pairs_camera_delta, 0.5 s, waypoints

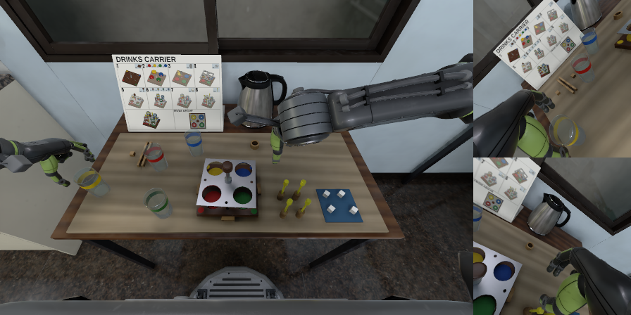R 102 -17 486, 0 62 79, 21 -77 60, 40, tips 15 19 124, 24 74 125, 6 75 125, -10 40 66, -22 40 59. L -452 35 533, 0 62 78, -25 76 -60, 72, tips 15 -3 124, 24 -90 125, 6 -91 125, -10 -40 66, -22 -39 59. Base. Head 0 52. Camera 585, 0 -62 -78

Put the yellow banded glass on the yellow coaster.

R: position x=+191 y=+18 z=-15 rotation rx=+0.0 ry=-16.4 rz=-20.9 grip=+1 thumb thumb_x=+0 thumb_y=+0 thumb_z=+0 index index_x=+0 index_y=+0 index_z=+0 middle middle_x=+0 middle_y=+0 middle_z=-1 ring ring_x=+0 ring_y=+0 ring_z=+0 little little_x=+1 little_y=+0 little_z=+1 | L: position x=+1 y=+0 z=-1 grip=+1 thumb thumb_x=+0 thumb_y=+0 thumb_z=+0 index index_x=+0 index_y=+1 index_z=+0 middle middle_x=+0 middle_y=+1 middle_z=+0 ring ring_x=+0 ring_y=+0 ring_z=+0 little little_x=+1 little_y=+0 little_z=-1 | base forward=+0 left=+0 turn_left=+0.0
